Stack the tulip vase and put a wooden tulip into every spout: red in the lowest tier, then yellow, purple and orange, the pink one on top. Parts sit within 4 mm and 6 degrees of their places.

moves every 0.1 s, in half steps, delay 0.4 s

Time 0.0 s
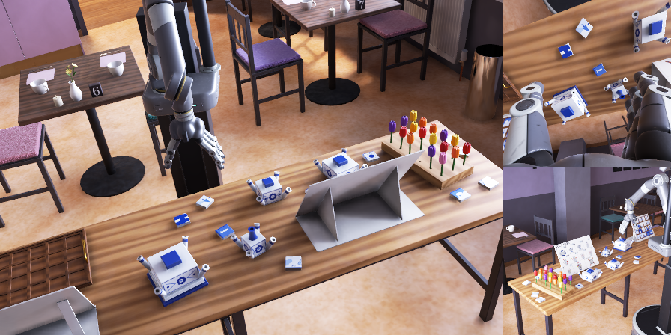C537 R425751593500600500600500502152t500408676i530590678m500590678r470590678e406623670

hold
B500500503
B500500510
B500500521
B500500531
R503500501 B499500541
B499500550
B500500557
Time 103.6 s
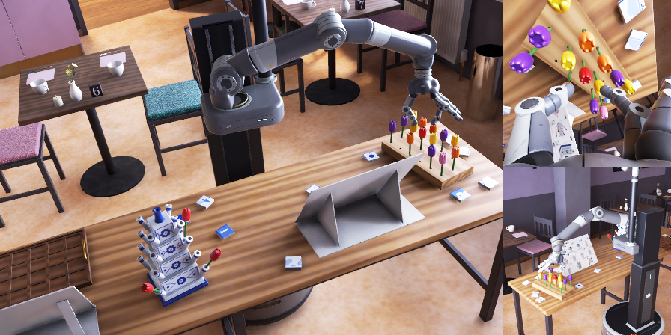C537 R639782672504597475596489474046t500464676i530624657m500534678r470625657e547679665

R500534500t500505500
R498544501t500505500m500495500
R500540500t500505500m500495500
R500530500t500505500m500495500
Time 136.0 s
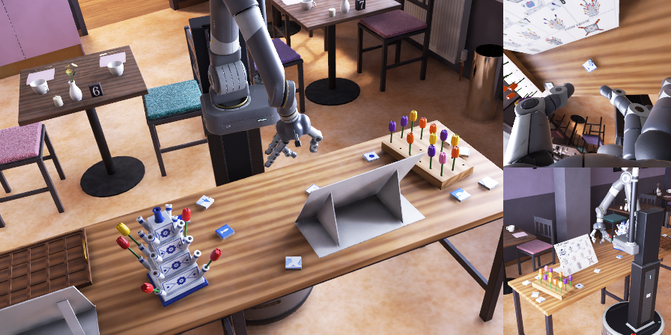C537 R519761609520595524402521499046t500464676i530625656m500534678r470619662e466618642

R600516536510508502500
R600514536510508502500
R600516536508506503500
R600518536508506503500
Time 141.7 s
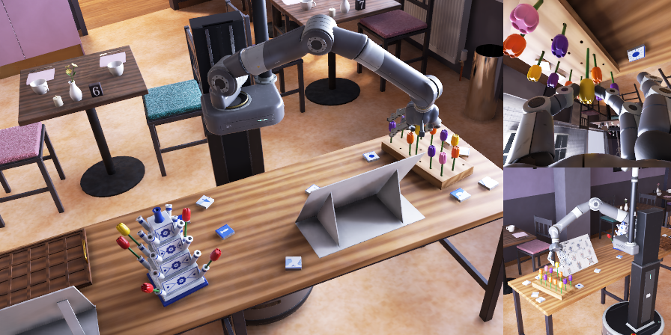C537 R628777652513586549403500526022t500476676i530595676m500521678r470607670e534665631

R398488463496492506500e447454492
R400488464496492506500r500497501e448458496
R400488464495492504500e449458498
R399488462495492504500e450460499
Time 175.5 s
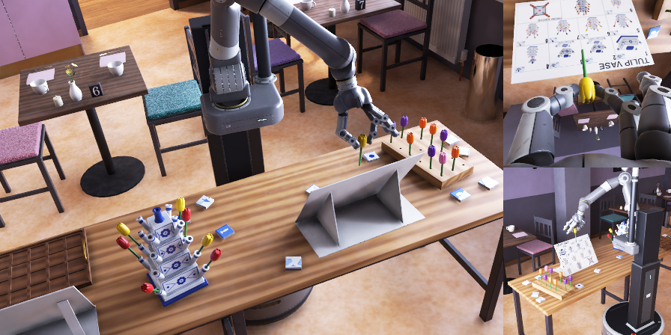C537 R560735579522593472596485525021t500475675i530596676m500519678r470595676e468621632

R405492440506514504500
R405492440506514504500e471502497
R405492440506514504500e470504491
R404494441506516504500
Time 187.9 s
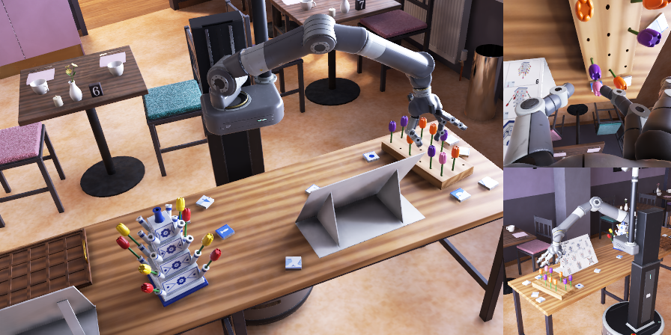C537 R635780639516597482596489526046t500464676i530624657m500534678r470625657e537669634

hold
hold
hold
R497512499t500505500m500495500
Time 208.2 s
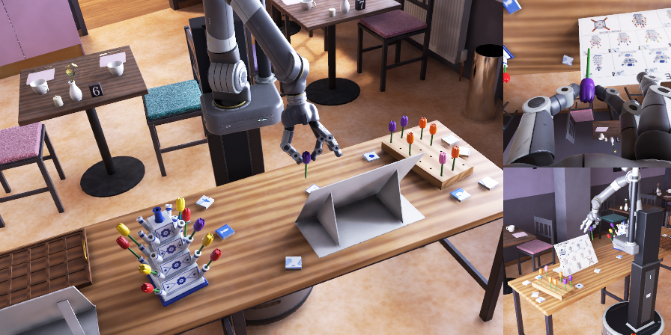C537 R515739570509596475597497523022t500476675i530595676m500522678r470595676e459615650

R409476443503512503500
R408476441503512503500
R407478439503512503500
R410480440505512502500
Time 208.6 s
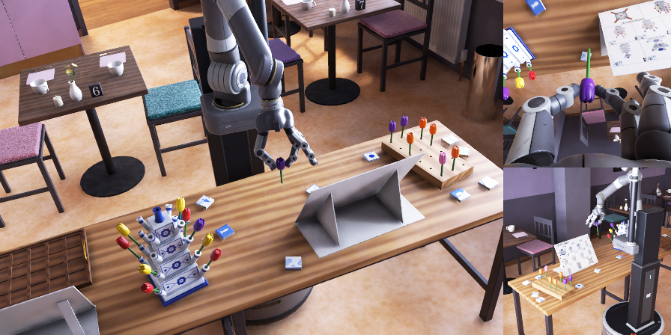C537 R494733557505597478599498514022t500476675i530595676m500522678r470595676e456615650

R410480440505512502500e454514457
R409482438503512503500
R407484439503512503500
R410486440503510503500
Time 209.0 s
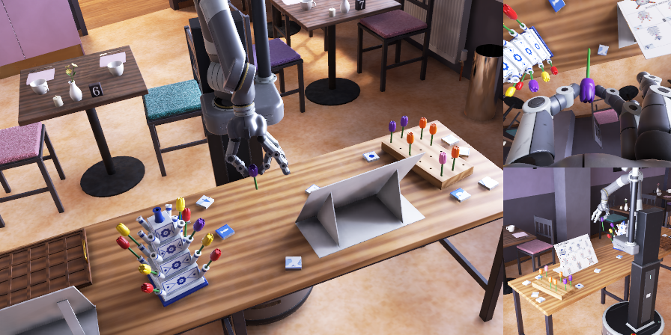C537 R474728544502598481600498505022t500476675i530595676m500522678r470595676e450617644

R409488438503510501500
R409490438503510501500
R408492437503510503500
R410494436503510503500
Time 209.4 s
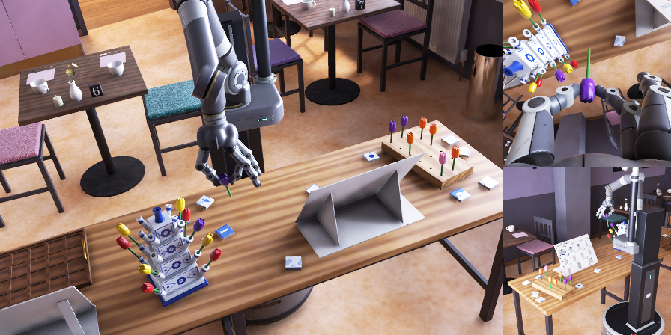C537 R454724531500599485600500496022t500476675i530595676m500522678r470595676e440620634

R411500438503510501500
R409504438503510501500
R410510436503510503500e463560437
R412516435503510503500
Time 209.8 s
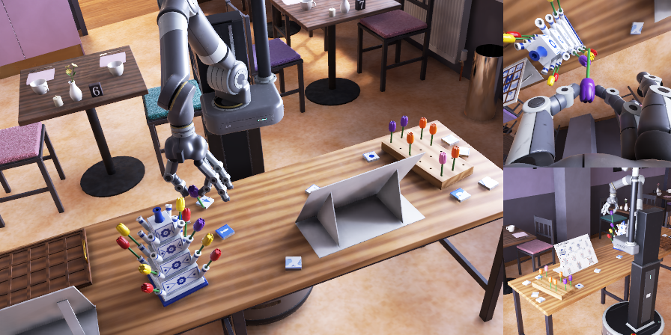C537 R434722517498599488599500489022t500476675i530595676m500522678r470595676e431627623

R413526437503510501500
R416534440501508502500
R427548450502508504500
R443558463502506504500
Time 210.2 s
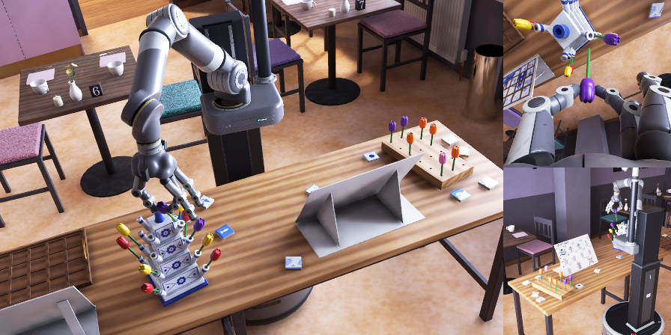C537 R414723503497600491598501482022t500476675i530595676m500522678r470595676e423639609

R468556485501504502500
R489544505
R500524511
hold
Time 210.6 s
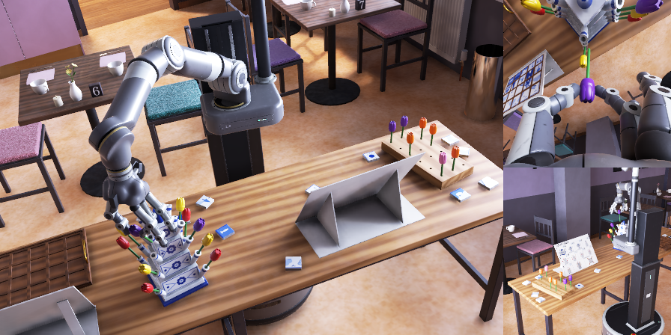C537 R396732492496600494597503475022t500476675i530595676m500522678r470595676e418656594

hold
hold
R499512509
R502526514499502498500
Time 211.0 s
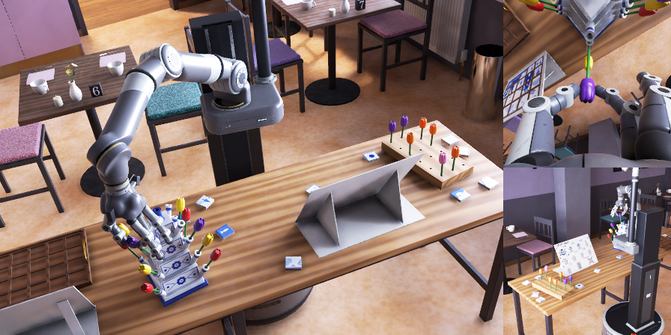C537 R394740492495600495597503474022t500476675i530595676m500522678r470595676e416661592

R503530516
R505530517
R506532519
R505534522
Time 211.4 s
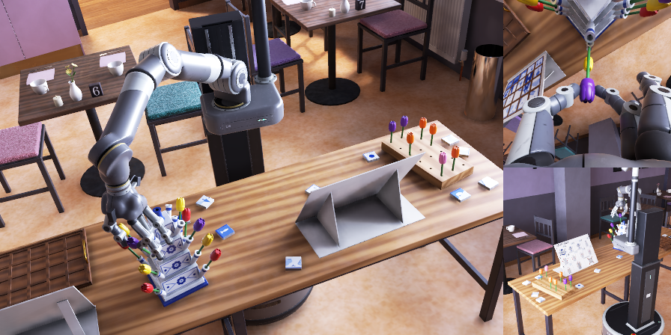C537 R393742493495600494596503474022t500476675i530595676m500522678r470595676e415660593

R504534520
R505532517
R505518511
R502504504
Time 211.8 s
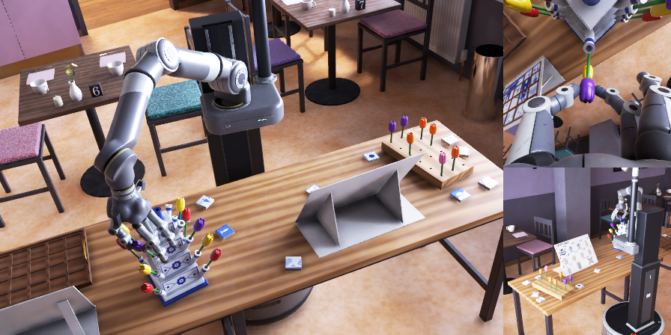C537 R394749497496600494596503473022t500476675i530595676m500522678r470595676e413658595

hold
hold
R500502500t500507498m500489496
R501502502t500502499m500496499
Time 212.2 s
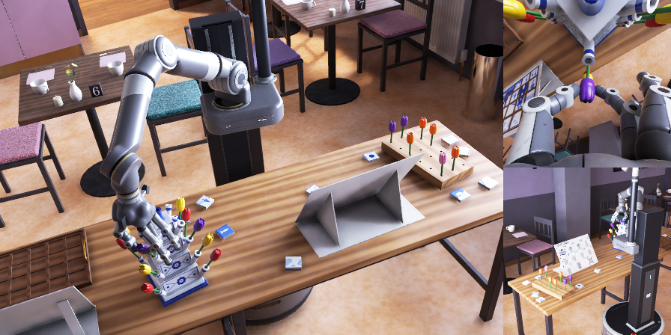C537 R395755500496600494596502473022t500476675i530595676m500522678r470595676e412656597

Rt500499500m500501500
Rt500498500m500502500
R500498500t500497500m500503500
R498492496t500496500m500504500
R496474484t500490500i500514492m500509500r500514492
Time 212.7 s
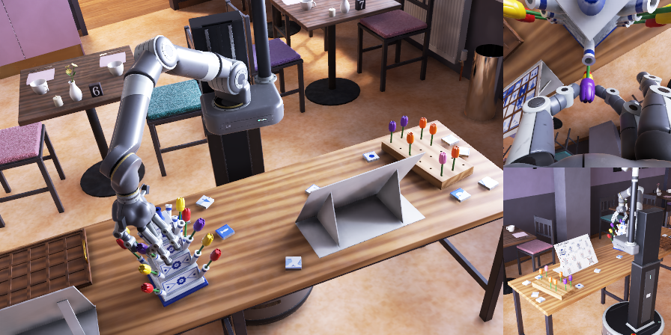C537 R395755500496600494596502473023t500476675i530595676m500522678r470595676e412656597

R494458476i500519489r500519489
R501456482i500520488m500506500r500519488
R512464497i500517488m500503500r500517488
R539474525i500512491r500512491e505464528
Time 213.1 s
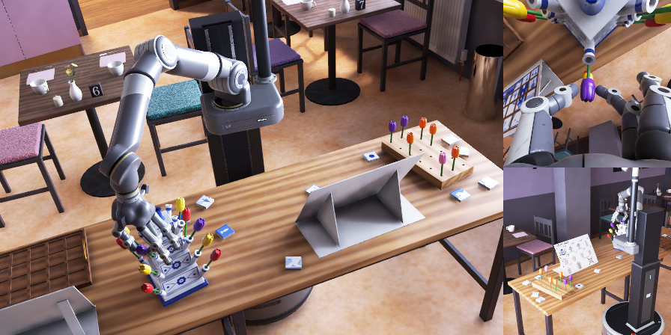C537 R395753499496600494596502473031t500472675i530595676m500526678r470595676e412656597

R564484554498498501500r500508493
R577488570i500504497r500504497
R577490570500498500500r500502498
R548496543i500501499
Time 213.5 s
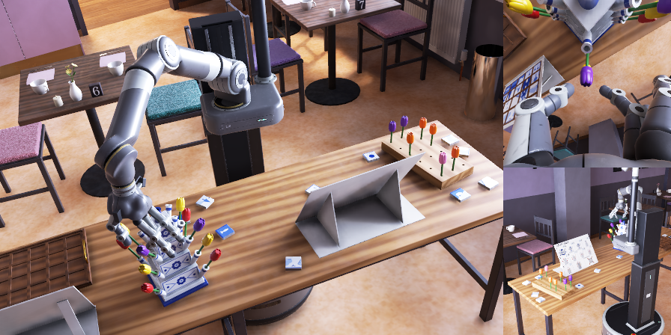C537 R397745497496600494596502473046t500464675i530618662m500533678r470618662e414656596

R515500515
R498502501501500497500
hold
hold
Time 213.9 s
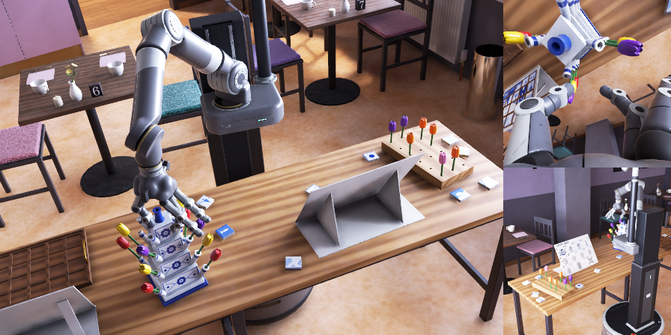C537 R412742511495600493597503475046t500464675i530624658m500534678r470624657e418642608

hold
hold
R499500498
hold
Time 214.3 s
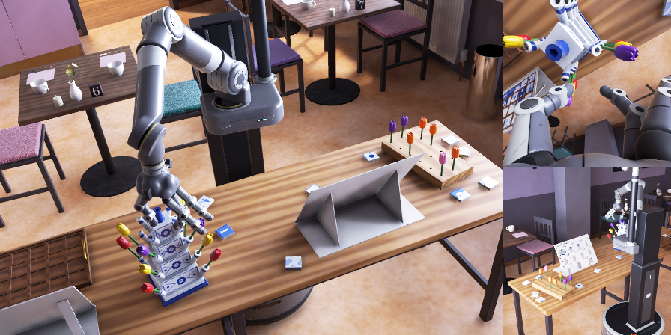C537 R413743512496600493597502475046t500464675i530623658m500534678r470624657e419640609

hold
hold
R537500532
R572498563498498501500
R587494578496496502500
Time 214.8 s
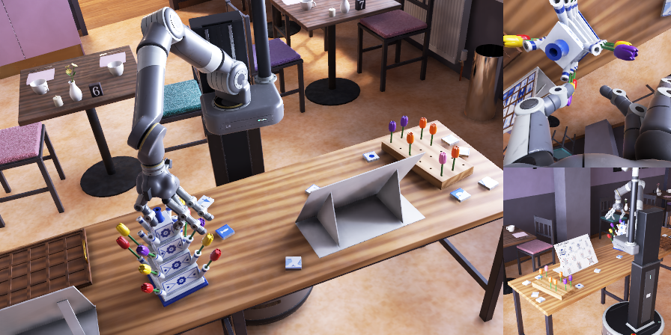C537 R413743511496600493597502475046t500464675i530623658m500534678r470624657e419641609

R585496579
R581500574499498498500
R583502574499496498500
R584502575499496498500
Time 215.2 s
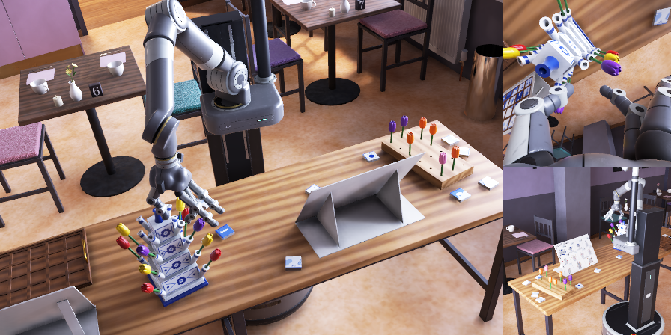C537 R420743518496600492597502475046t500464675i530623658m500534678r470624657e422635614

R584502575499496498500
R583504574
R583504574500498500500
R584506575498496501500
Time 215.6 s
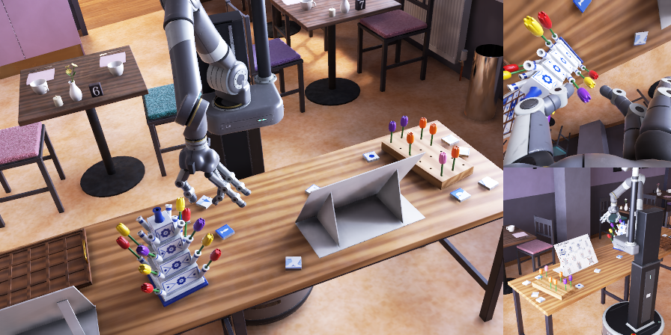C537 R441743537496599490598502478046t500464675i530623658m500534678r470624657e432625627

R584506575497496499500
R583508574499496498500
R585510573499496498500
R585510573499496498500
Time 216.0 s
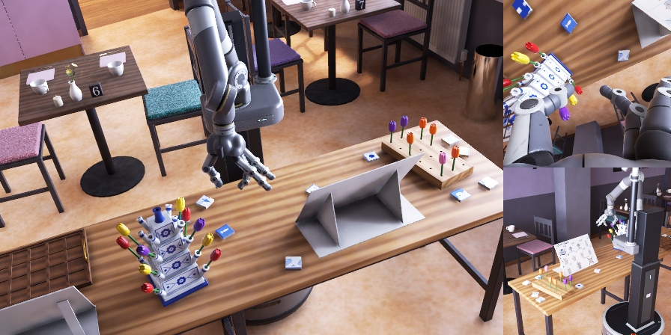C537 R460744553496599488598501480046t500464675i530623658m500534678r470624657e443619638

R583510574499496498500
R583512574499496498500
R582512572
R584512571499496498500
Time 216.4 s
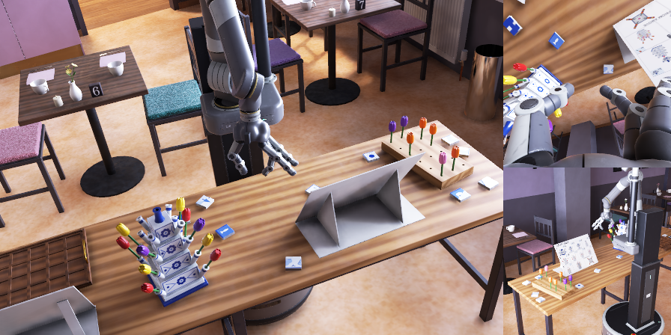C537 R478746569497599486598501482046t500464675i530623658m500534678r470624657e455615650

R584514571e518500523
R583516574499496498500
R583516569
R580516566500496500500
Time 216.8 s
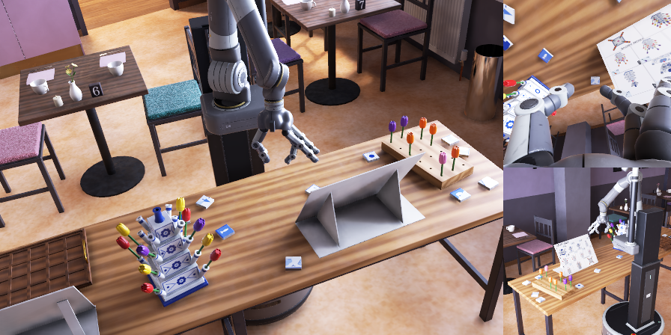C537 R497748586497599484599500484046t500464675i530623658m500534678r470624657e462615660

R573516560
R570516557499496498500e482512399
R570516557e501520400
R570516559499498498500e520526403
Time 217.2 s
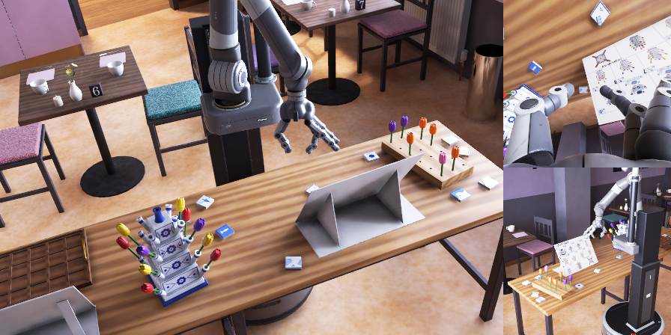C537 R515751602497598483599501487046t500464675i530623658m500534678r470624657e464615662

R571516561499498498500e538534404
R574518562499496498500e553540410
R573518560e569540436
R569518560500498500500e575534466
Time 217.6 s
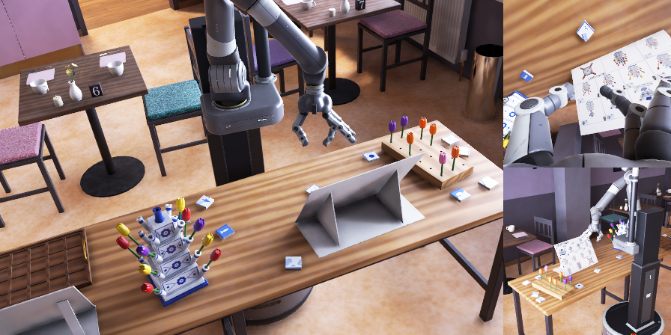C537 R528754613497598482599501489046t500464675i530623658m500534678r470624657e461617641

R569516560498496501500e579530482
R573518565e585534490
R578520567499496498500e588538498
R581522570499496498500e591542505
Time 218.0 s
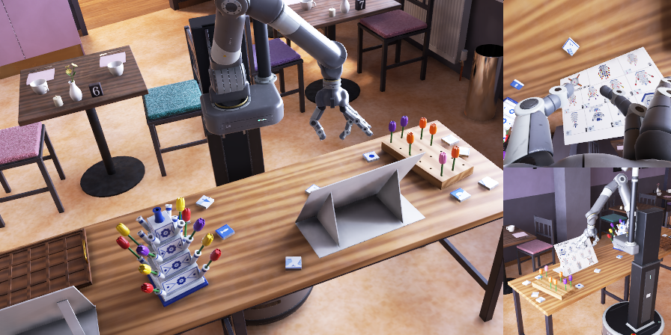C537 R546759628498598481600500491046t500464675i530623658m500534678r470624657e473625623

R582522572499496498500e592544513
R582522572e590546523
R583522569497496499500e586548529
R583522569
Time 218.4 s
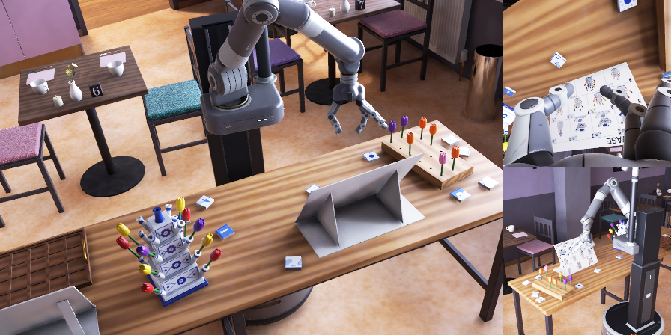C537 R563763642498598480600501493046t500464675i530623658m500534678r470624657e492634620

R584524571499496498500
R582524572
R582524572
R583522569498498496500e564560555
